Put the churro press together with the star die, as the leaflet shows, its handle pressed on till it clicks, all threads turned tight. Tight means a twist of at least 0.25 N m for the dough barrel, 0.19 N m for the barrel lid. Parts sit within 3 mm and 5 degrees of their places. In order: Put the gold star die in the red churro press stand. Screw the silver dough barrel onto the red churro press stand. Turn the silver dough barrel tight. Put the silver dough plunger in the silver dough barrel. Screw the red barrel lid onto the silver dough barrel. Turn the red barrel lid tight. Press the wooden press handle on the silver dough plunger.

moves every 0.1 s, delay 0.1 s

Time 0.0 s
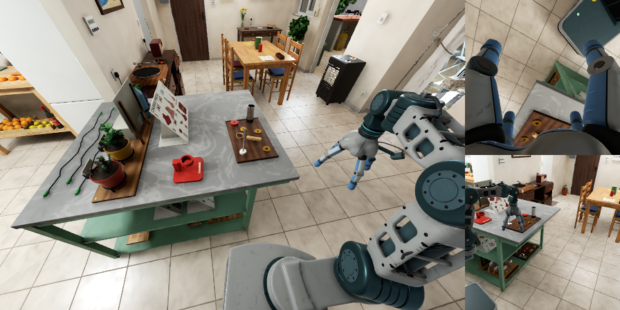C547 R608618348500600500400500510160t500407658i593500658m500593658r407500658e590550278

hold
R500497500
R500490500e500491500
R500483500e500482500
R500479500e500477500
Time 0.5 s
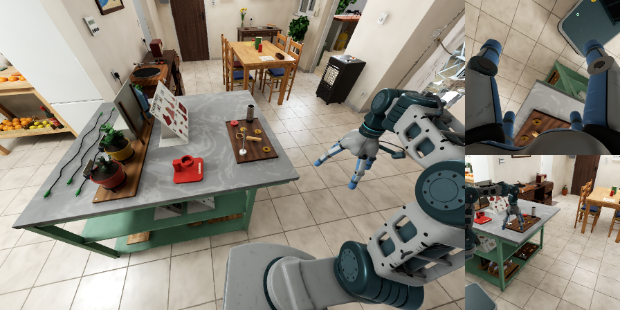C547 R608618348500600500400500510160t500407658i593500658m500593658r407500658e590552278

R500481500e500479500
R500488500e500486500
hold
hold
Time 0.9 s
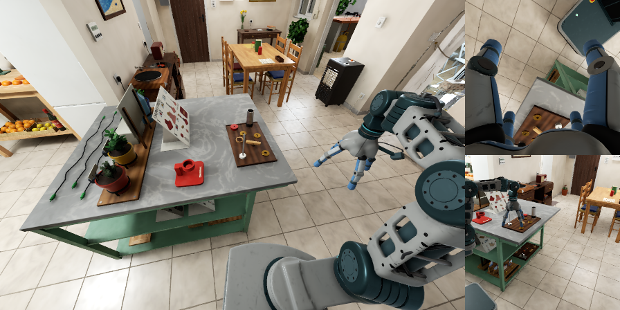C547 R609619348500600500400500510160t500407658i593500658m500593658r407500658e590550278

hold
hold
R500499500
B500500495
B501500487
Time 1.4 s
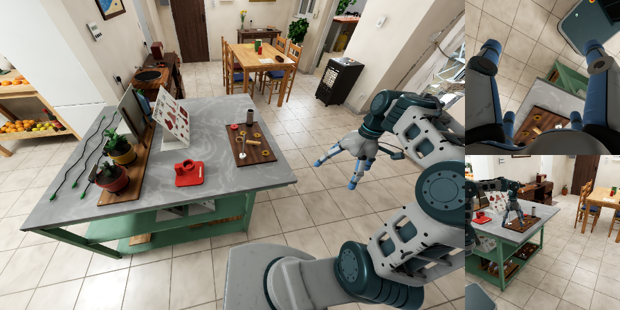C547 R609619348500600500400500510160t500407658i593500658m500593658r407500658e590550278

B502500475
B503500465
B504500456
R501500499 B504500448
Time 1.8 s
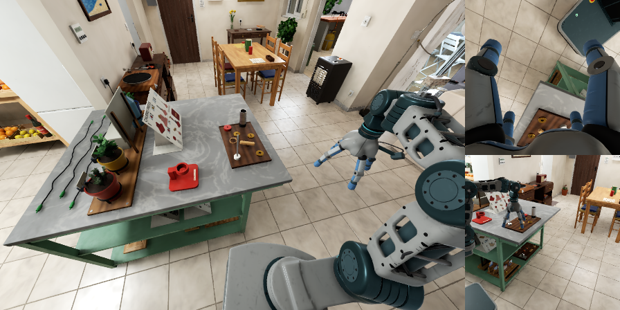C547 R609618348500600500400500510160t500407658i593500658m500593658r407500658e590550278

B505500440
B506500434
B506500429
B506500425
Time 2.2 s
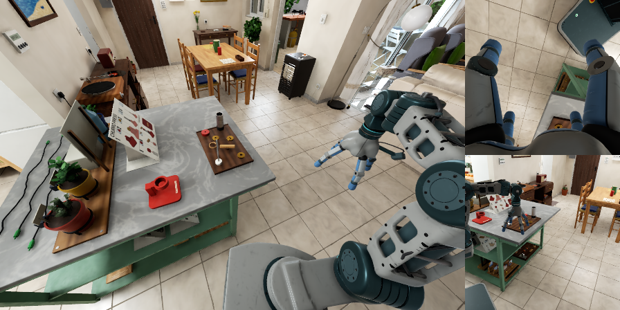C547 R609618348500600500400500510160t500407658i593500658m500593658r407500658e590550278

B506499422
B506499421
B506499422
B507499424
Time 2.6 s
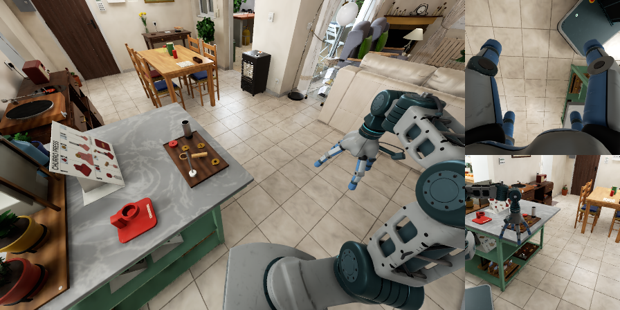C547 R609619348500600500400500510160t500407658i593500658m500593658r407500658e591550277

B506499427
B506500432
B505500437
B505500444
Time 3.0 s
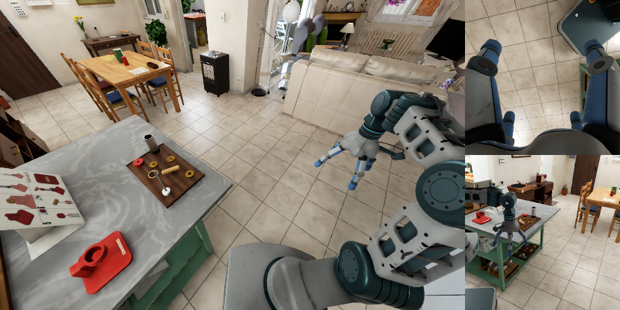C547 R609618348500600500400500510160t500407658i593500658m500593658r407500658e590550277

B504500452
B503500461
B502500470
B502500481
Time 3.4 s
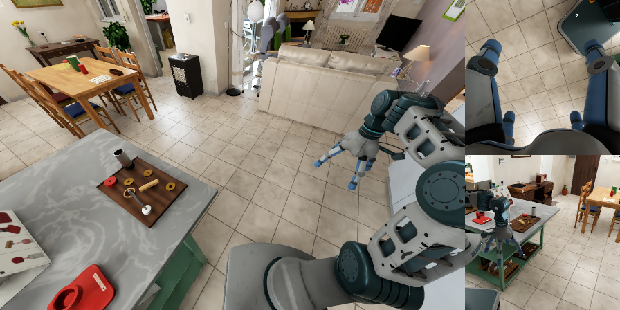C547 R609618348500600500400500510160t500407658i593500658m500593658r407500658e590550278

R499500501 B501500491
B504500499
B512500502
B522500503
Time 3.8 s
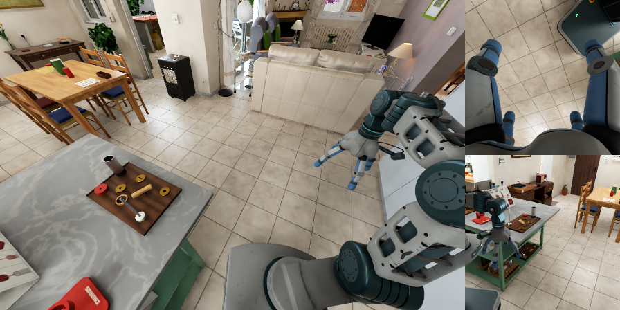C547 R609618348500600500400500510160t500407658i593500658m500593658r407500658e590550280

B533500503
B543500504
B550500505
B556500505
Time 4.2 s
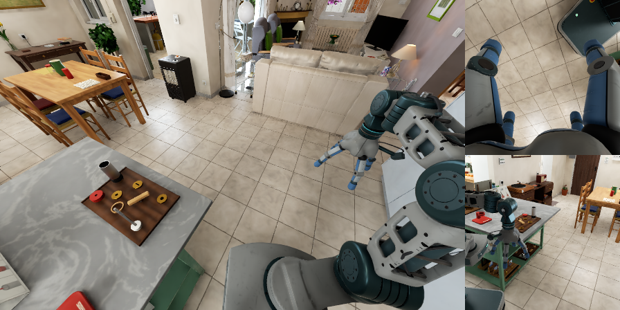C547 R609618348500600500400500510160t500407658i593500658m500593658r407500658e590550279

B561500506
B565500506
B566500506
B565500506
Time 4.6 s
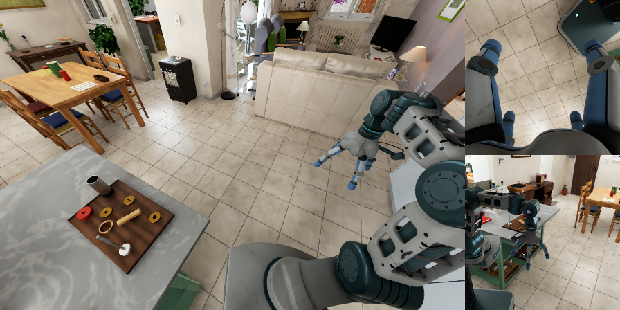C547 R609618348500600500400500510160t500407658i593500658m500593658r407500658e590550282

B562500506
B557500505
B550500505
B543500504
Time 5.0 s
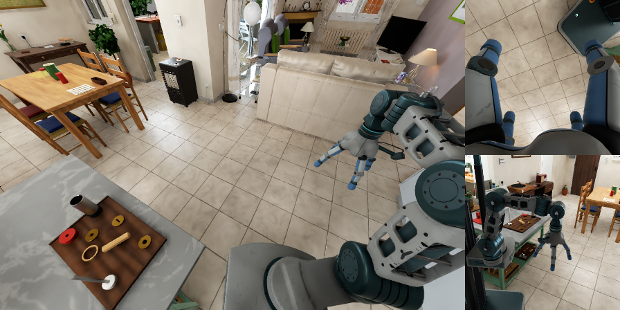C547 R609619348500600500400500510160t500407658i593500658m500593658r407500658e590550278

B534500503
B524500502
B513500501
B504500501
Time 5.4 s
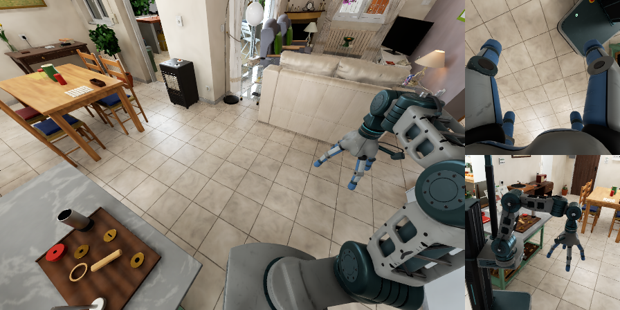C547 R609619348500600500400500510160t500407658i593500658m500593658r407500658e590550278

B500500504
B500500509
B501500516
B501500522
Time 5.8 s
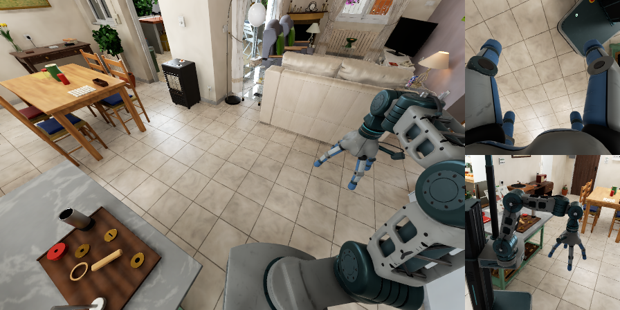C547 R609618348500600500400500510160t500407658i593500658m500593658r407500658e590550278

R499500500 B501500528
B501500533
R499500501 B502500538
B502500543
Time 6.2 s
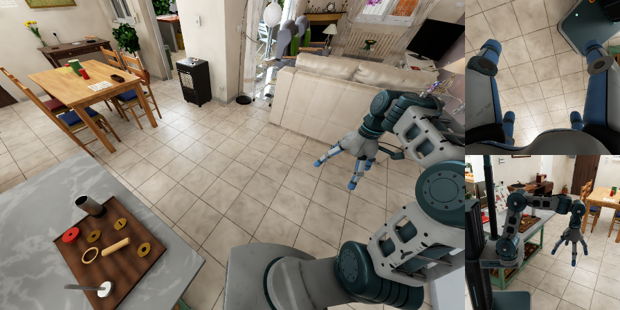C547 R608619348500600500400500510160t500407658i593500658m500593658r407500658e589550279

B502500548
B503500553
B503500558
R499500501 B503500562
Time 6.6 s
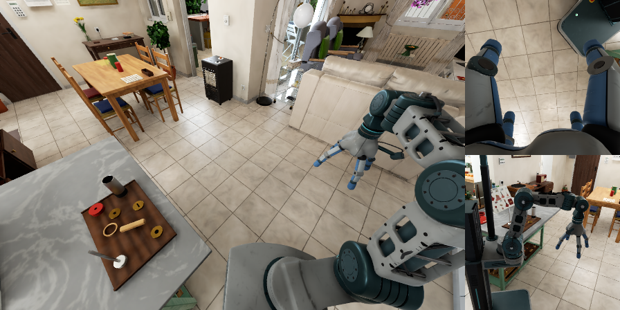C547 R608618348500600500400500510160t500407658i593500658m500593658r407500658e590550279

B503500565
B504500568
B504500572
B504500575
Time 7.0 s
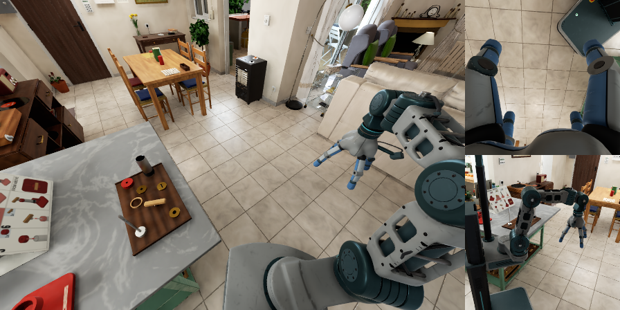C547 R608618348500600500400500510160t500407658i593500658m500593658r407500658e589550278

B504501578
B504501580
B504501582
B504501583
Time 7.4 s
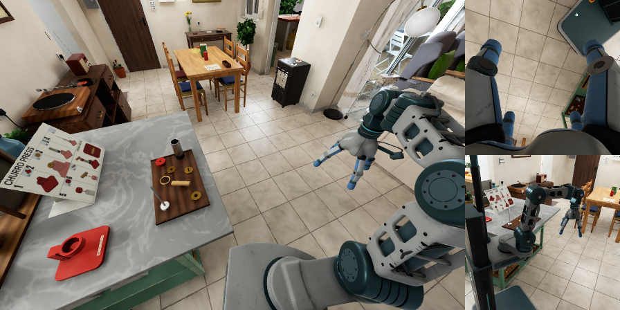C547 R608618348500600500400500510160t500407658i593500658m500593658r407500658e589550278

B504501584
B504501584
B504501584
B504501584
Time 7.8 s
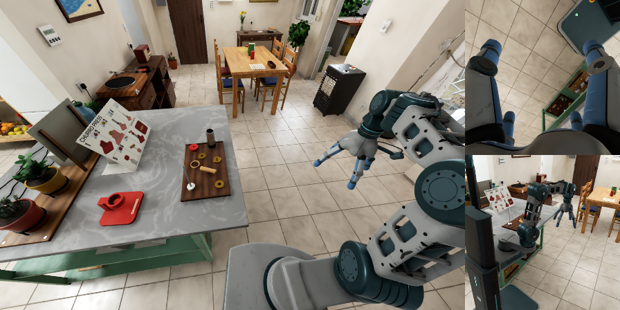C547 R608618348500600500400500510160t500407658i593500658m500593658r407500658e589550278

B504501584
B504501583
B504501581
B504501578
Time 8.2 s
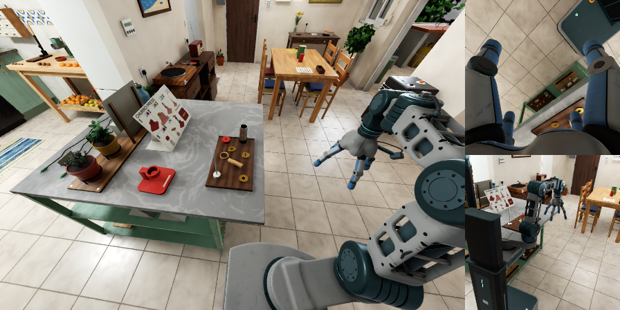C547 R608618348500600500400500510160t500407658i593500658m500593658r407500658e588550280

B504501576
B503501574
B503501571
B503501568
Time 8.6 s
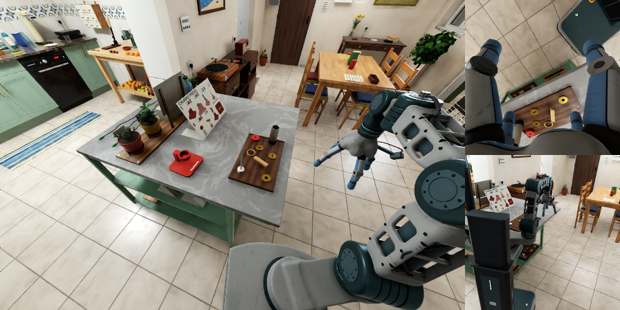C547 R608619348500600500400500510160t500407658i593500658m500593658r407500658e589550278

B503501564
B503501560
B502501555
B502501551
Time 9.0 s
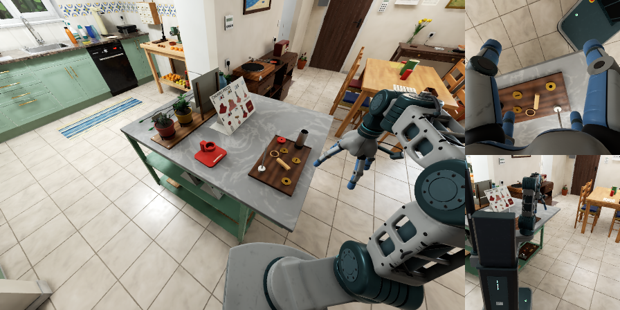C547 R608618348500600500400500510160t500407658i593500658m500593658r407500658e589550278

B502501547
B502501542
B502501537
R501500499 B501501531
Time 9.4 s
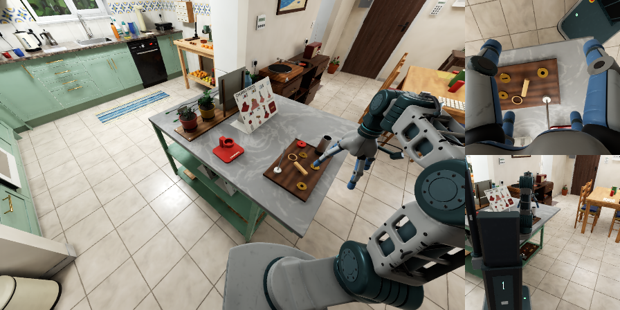C547 R608618348500600500400500510160t500407658i593500658m500593658r407500658e589550278

B501501526
B501501521
B500501515
B500501509
